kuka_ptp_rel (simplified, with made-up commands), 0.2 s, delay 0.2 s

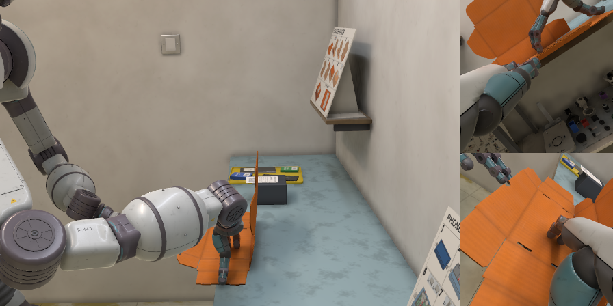R joints 51 41 -42 93 76 -63 -50, 668 -180 757, 4 0 -100, 25 97 1, 119, tips 21 -44 130, 30 159 130, 4 161 131. L joints 28 42 -67 123 -36 -60 78, 463 39 707, 39 -9 -91, -90 18 -40, 33, tips 73 -128 92, 37 -177 119, 5 -185 131. Torso joints 495. Base. Camera 504 -1457 1388, 14 96 -24, 99 -15 -3

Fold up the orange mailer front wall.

R: PTP_REL {A1 0.05, A2 -0.08, A3 -0.01, A4 -0.16, A5 0.03, A6 -0.03, A7 -0.08}
R: SET_middle({middle_x 0.8, middle_y -1.2, middle_z 0.7})
L: PTP_REL {A1 4.00, A2 -0.76, A3 1.58, A4 1.48, A5 11.20, A6 -4.28, A7 -5.16}
L: GRIP(35.7)
